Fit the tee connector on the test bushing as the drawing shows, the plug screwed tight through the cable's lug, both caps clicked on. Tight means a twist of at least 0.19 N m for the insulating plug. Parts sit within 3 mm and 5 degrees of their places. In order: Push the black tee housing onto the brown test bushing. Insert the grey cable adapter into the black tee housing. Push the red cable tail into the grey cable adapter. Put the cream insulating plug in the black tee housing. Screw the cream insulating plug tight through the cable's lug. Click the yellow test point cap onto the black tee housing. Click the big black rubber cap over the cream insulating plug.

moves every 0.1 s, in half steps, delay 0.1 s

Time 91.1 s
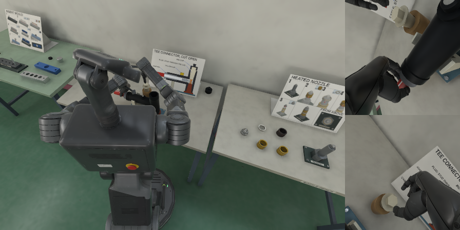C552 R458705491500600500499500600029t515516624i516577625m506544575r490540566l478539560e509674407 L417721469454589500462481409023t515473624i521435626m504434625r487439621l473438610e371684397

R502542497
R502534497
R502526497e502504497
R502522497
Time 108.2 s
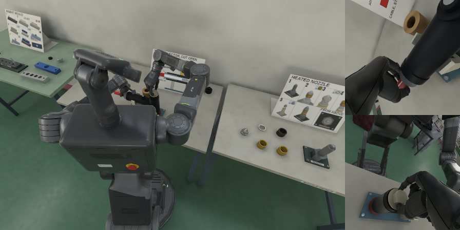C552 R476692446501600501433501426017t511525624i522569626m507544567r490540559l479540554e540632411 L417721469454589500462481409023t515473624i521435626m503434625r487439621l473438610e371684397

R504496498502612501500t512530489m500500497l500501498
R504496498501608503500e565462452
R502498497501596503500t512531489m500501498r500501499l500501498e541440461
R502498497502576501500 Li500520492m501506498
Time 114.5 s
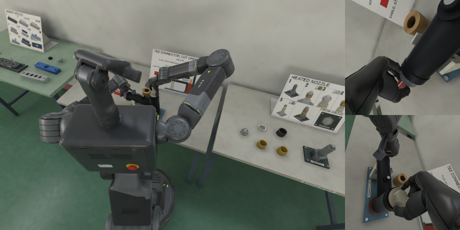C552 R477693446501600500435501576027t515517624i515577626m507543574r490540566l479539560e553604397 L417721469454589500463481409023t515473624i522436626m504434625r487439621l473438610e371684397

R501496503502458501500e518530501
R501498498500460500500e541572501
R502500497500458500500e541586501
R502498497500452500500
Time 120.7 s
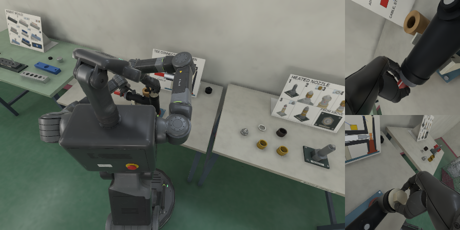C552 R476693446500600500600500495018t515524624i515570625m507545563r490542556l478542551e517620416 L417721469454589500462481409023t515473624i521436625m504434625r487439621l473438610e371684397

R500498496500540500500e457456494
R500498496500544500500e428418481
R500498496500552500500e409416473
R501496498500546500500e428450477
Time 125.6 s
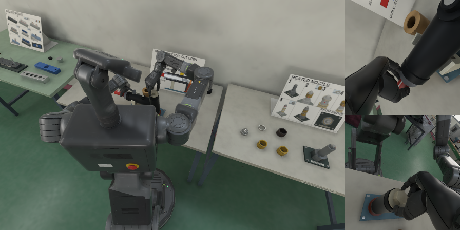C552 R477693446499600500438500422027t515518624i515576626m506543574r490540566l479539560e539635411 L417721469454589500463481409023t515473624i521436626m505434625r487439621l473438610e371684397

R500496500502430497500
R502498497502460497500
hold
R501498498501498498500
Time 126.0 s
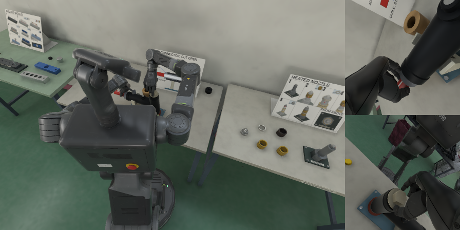C552 R476693446500600500485500401027t515518624i515576626m506543574r490540566l479539560e527634415 L417721469454589500462481409023t515473624i521436626m505434625r487439621l473438610e371684397

hold
R501498498
hold
R501498498500500500500
Rt500505500i500494499
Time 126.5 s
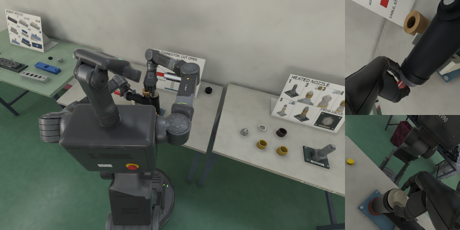C552 R476693446500600500486500401027t515518624i515576626m506543574r490540566l479539560e526634415 L417721469454589500463481409023t515473624i521436626m505434625r487439621l473438610e371684397

hold
Ri500494500
Rt500503500i500501500
Ri501497500 Lt501473490m500506498r501502500
Rt501515497i502485497m500500498r500500498l500501498
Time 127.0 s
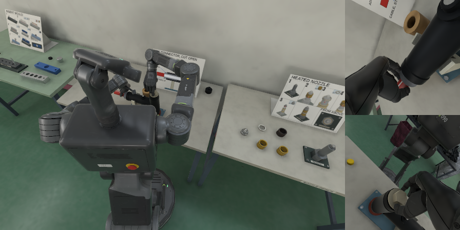C552 R476693446500600500486500401021t515522624i515572625m506543574r490540566l479539560e526634415 L417721469454589500463481409023t515473624i521436626m505434625r487439621l473438610e371684397

Rt502526492i504474492m500500497r500500497l501500497
Rt502529490i504471489m500500497l501501497
R502498497500510500500t503531490i504470489m500500497r500500497l501501497
R502496497500530500500m500500497r500500497
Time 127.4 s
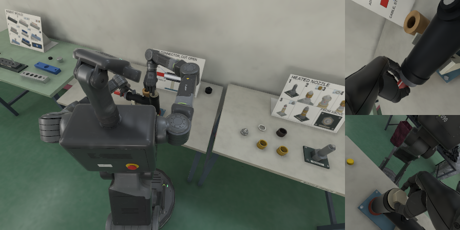C552 R476693446501600500485500401017t516524624i516570625m506543571r490540563l479540557e526634415 L417721469454589500462481409023t515473624i521436626m505434625r488439621l473438610e371684397

R502498497502556501500m500500497l500500498e543498490
R502498497502582501500t505531489m500500497r500500497l500500498
R502498497502600501500
R501498498499608502500t508530489m500500497r500501497l500501498e590494460
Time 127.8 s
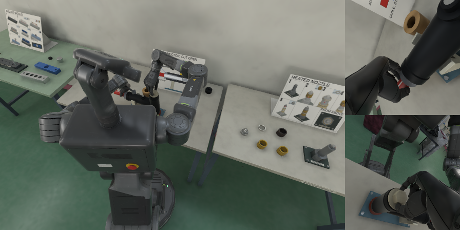C552 R476693446501600501442501419017t512524624i519570625m506544568r490540560l479540554e535634413 L417721469454589500462481409023t515473624i521436626m505434625r488439621l473438610e371684397

R501498498499608502500
R501498498502608501500t509530489m500500497r500501498l500501498
R502496497502602501500e567470453
R500496496502594501500
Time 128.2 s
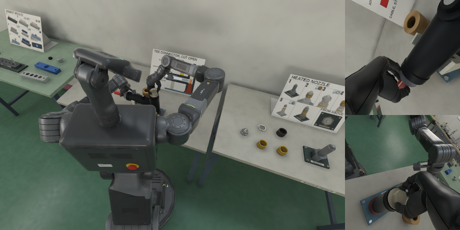C552 R476693446501600500401501483017t514525624i519570625m506544564r490541557l478541552e553632403 L417721469454589500463481409023t515473624i521436626m505434625r488439621l473438610e371684397

R499498497502586501500m500501499r499501499e525440473
R499496497502574501500
R500496496502562501500t509530489m500501499
R500498496500556500500e491454495
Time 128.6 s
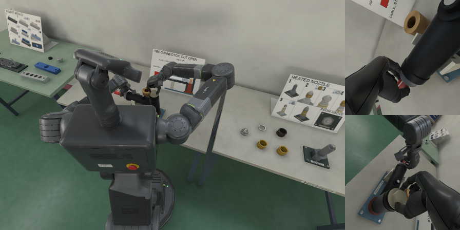C552 R477693446500600500409500541017t515524624i519570625m506544563r490542556l478542551e560620397 L417721469454589500463481409023t515473624i521436626m505434625r488439621l473438610e371684397

R499498495501556498500e493482500
R497498494501560498500e506520501
R499498495500566500500e505552507
R498498496502572501500e502566513 Lt502473490r500503499
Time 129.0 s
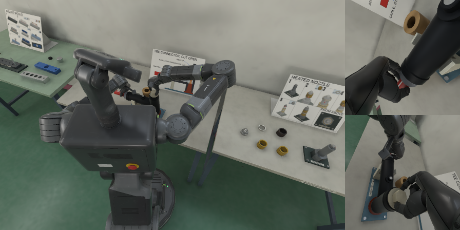C552 R477693446500600500434501575018t516525624i518570625m506545563r490542556l478542551e560617396 L417721469454589500462481409023t515473624i521436626m505434625r488439621l473438610e371684397

R498498496503584499500
R498498496501598498500
R495498497501606498500
R495496497501610498500e414508556
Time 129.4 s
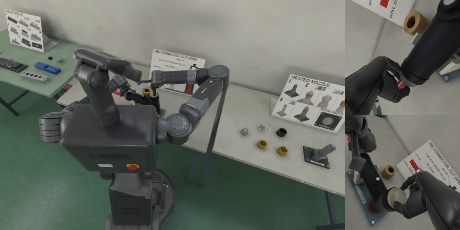C552 R477693446500600500492500600018t518524624i518570625m506545563r490542556l478542551e556626401 L417721469454589500463481409023t515473624i521436626m505434625r487439621l473438610e371684397

R497496498501608498500e403498552 Le502500501
R496498500501608498500e399498546
R496496500501608498500e403484536
R496496500499608497500e399456527
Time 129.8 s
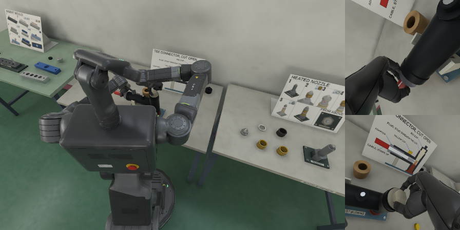C552 R477693446499600500565500576018t517524624i518570625m506545563r490542556l478542551e538627411 L417721469454589500462481409023t515473624i521436626m505434625r487439621l473438610e371685397

R497496501499610497500e404454518
R499496502501608498500e426482512
R500496500501586498500t507531489r500501499e448490507
R500496500501560498500e460482502
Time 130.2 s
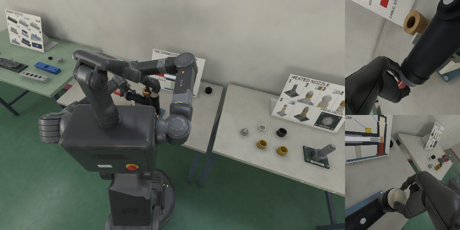C552 R476693446500600500600500509018t517524624i518570625m506545563r490542556l478542551e520621415 L417721469454589500462481409023t515473624i521436626m505434625r487439621l473438610e371684397

R502496501500548500500e469486501
R502496501500542500500e475486499
R500498500500542500500e452450491
R500498500500546500500e422418480
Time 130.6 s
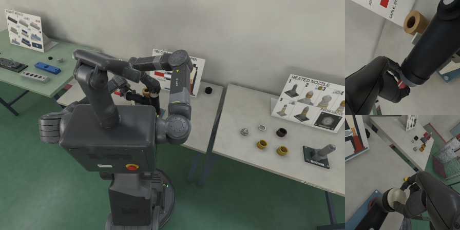C552 R476693445500600500597500475018t518524624i518570625m506545563r490543556l478542551e514618416 L417721469454589500462481409023t515473624i521436626m505434625r487439621l473438610e371684397

R502496501501554498500e408422472
R502496504503542499500e431454479
R502496504502520501500
hold
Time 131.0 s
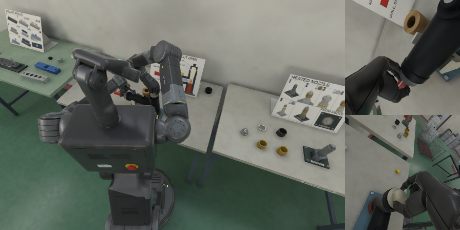C552 R476693446501600501584500446018t519525624i518570625m506545563r490543556l478542551e498604411 L417721469454589500462481409023t516473624i521436626m505434625r487439621l473438610e371684397

hold
R503498499500500500500
hold
hold
R503498499
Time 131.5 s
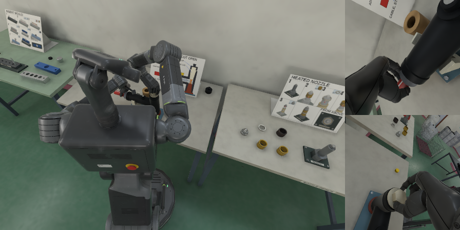C552 R476693446500600500584500445018t519524624i518570625m506545563r490543556l478542551e498603411 L417721469454589500462481409023t515473624i521436626m505434625r487439621l473438610e371684397

hold
R501498498500500500500
hold
hold
R503498499
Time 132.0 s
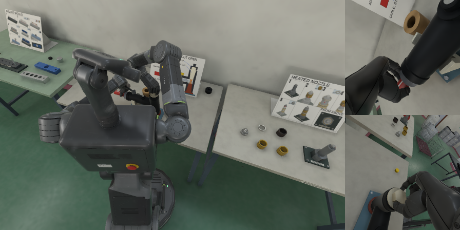C552 R476693445500600500584500445018t519524624i518570625m506545563r490543556l478542551e498603411 L417721469454589500462481409023t515473624i521436626m505434625r487439621l473438610e371684397

Rt503519495i500480494
R504498500t501503499i500497499
R503496502501498498500t500499500i500501500
Rt500499500i501501500
Rt501499500i501501500
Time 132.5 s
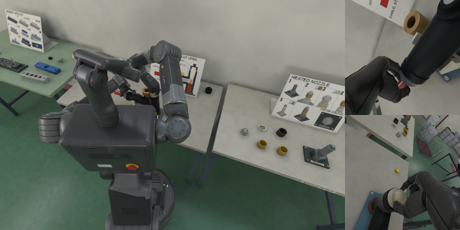C552 R476693446501600500584499446021t519523624i518572625m506545563r490543556l478542551e498603411 L417721469454589500462481409023t515473624i521436626m505434625r487439621l473438610e371684397

Rt501498500i501502500
Rt500494500i500504500m500499503r500499502l500499502
Rt497495500i498505500m500499506r500499504l501497503
Ri497502500r500497505l501498505
R502500497t497499500i498499500m500500506r500499506l500499503
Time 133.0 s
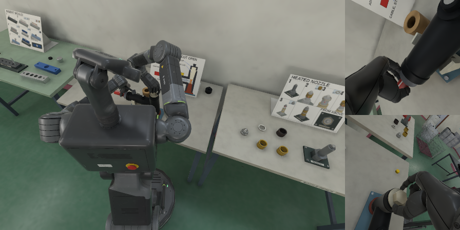C552 R476693446501600500584499446027t519518624i518576626m506544565r490542558l478540553e498603411 L417721469454589500462481409023t515473624i521436626m505434625r487439621l473438610e371684397

R502500497499492502500t498500500i498499500m500500506r500500504l500500502
R502500497499474502500i499499500r500500504l500500502e512502503
R502498497500448500500m500500503r500500502e532504505
R504498498500422500500r500500502l501500502e555514509
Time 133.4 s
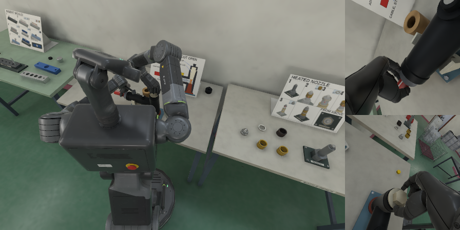C552 R476693446500600500588500453028t515517624i515576626m506544573r490541564l478539556e499603411 L417721469454589500462481409023t515473624i521436626m505434625r487439621l473438610e371684397

R504498498500406500500l501500502e572526512
R501498498500398500500r500500501e585534510 Lt500473491m500506498
R500498500502396501500e581528503
R503498499502398501500l500500501e581522496
